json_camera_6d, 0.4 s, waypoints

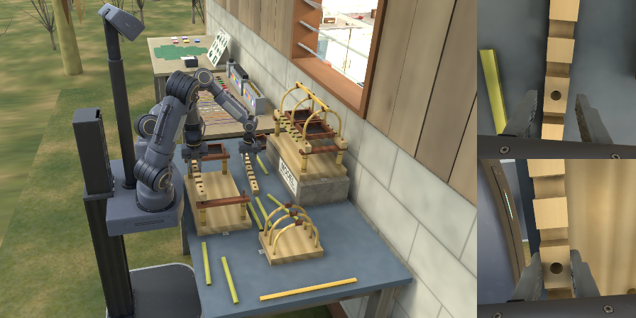R -188 46 1737, -1 86 50, 97 -11 21, 28. L 55 22 2057, -2 87 49, -99 5 -13, 42. Base. Camera 1093, 1 -87 -50
{"right": {"position": [-0.188, 0.046, 1.737], "rotation": [-0.241, -0.489, 0.838, 0.971, -0.114, 0.213], "gripper": 0.028}, "left": {"position": [0.055, 0.022, 2.057], "rotation": [0.134, 0.490, -0.861, -0.991, 0.049, -0.126], "gripper": 0.042}, "base": [0.000, 0.000, 0.000]}

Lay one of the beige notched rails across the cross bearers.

{"right": {"position": [-0.188, 0.055, 1.742], "rotation": [-0.241, -0.489, 0.838, 0.970, -0.114, 0.213], "gripper": 0.000}, "left": {"position": [0.055, 0.022, 2.057], "rotation": [0.134, 0.491, -0.861, -0.991, 0.049, -0.126], "gripper": 0.042}, "base": [0.000, 0.000, 0.000]}
